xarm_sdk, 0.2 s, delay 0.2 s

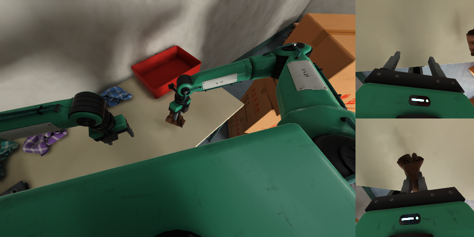R 451 -96 105, -12 20 -97, 51 -83 -23, 17. L 349 168 210, -1 0 -100, 15 -99 0, 79. Base. Head -14 60. Camera 120 -16 683, 48 -12 -87, -25 -97 0
right.set_servo_cartesian([451.3, -96.3, 105.3, -166.4, -0.2, 31.6])
right.set_gripper_position(132)
left.set_servo_cartesian([349.4, 167.5, 209.7, -180.0, 0.5, 8.8])
left.set_gripper_position(612)
base.move(0.0, 0.0, 0.0)
head.move(-14.2, 60.1)

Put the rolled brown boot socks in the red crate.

right.set_servo_cartesian([484.9, -94.6, 170.1, -168.0, 0.2, 29.4])
right.set_gripper_position(71)
left.set_servo_cartesian([349.6, 167.6, 209.5, -179.9, 0.5, 8.8])
base.move(0.0, 0.2, 0.0)
